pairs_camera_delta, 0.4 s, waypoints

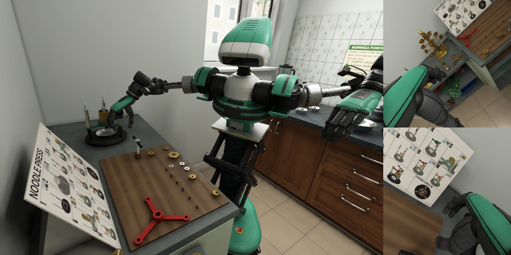R -303 -5 839, -6 92 40, -87 15 -46, 47, tips 15 16 124, 24 78 125, 6 78 125, -10 40 66, -21 39 60. L 436 16 572, -5 92 39, 90 -12 41, 96, tips 15 12 123, 21 -106 124, 4 -106 125, -13 -107 122, -28 -104 102. Base. Camera 539, 5 -92 -39

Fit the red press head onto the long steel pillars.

R: position x=+81 y=+91 z=-99 rotation rx=-0.4 ry=-1.1 rz=-0.9 thumb thumb_x=+0 thumb_y=+0 thumb_z=+0 index index_x=+0 index_y=+0 index_z=+0 middle middle_x=+0 middle_y=+1 middle_z=+0 ring ring_x=+0 ring_y=+0 ring_z=+0 little little_x=+0 little_y=+0 little_z=+0 | L: position x=+0 y=+0 z=+0 rotation rx=+0.0 ry=+0.0 rz=+0.0 | base forward=+0 left=+0 turn_left=+0.0
